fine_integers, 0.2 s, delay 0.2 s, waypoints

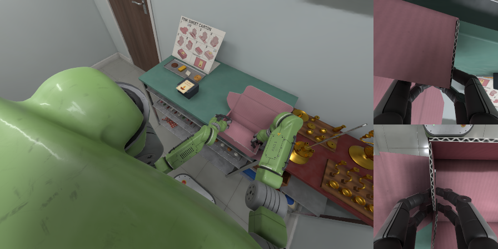R 536 -111 822, 1 0 -100, -2 100 0, 0, tips 18 -8 146, 18 5 146, -18 6 145, -18 -7 145. L 534 124 867, 86 1 -52, -11 98 -17, 8, tips 18 14 146, 18 -10 145, -18 -13 143, -18 1 142. Base. Camera 82 42 1508, 38 31 -87, 64 -77 0
53564,-11109,82165,-298,31364,-27,0,1825,-820,14596,1842,497,14634,-1842,584,14544,-1842,-698,14533,53401,12380,86737,-2193,21064,-1080,835,1754,1405,14621,1842,-1030,14476,-1842,-1297,14307,-1842,149,14170,0,0,0

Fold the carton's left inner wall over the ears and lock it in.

53643,-11046,82057,-339,31243,-30,48,1843,780,13794,1942,-1714,13418,-1742,-1920,13142,-1842,1985,12943,53231,12409,87500,-1957,22511,-961,2295,1756,2066,14627,1842,-1924,14574,-1842,-2127,14535,-1842,1754,14544,-17,-2,3
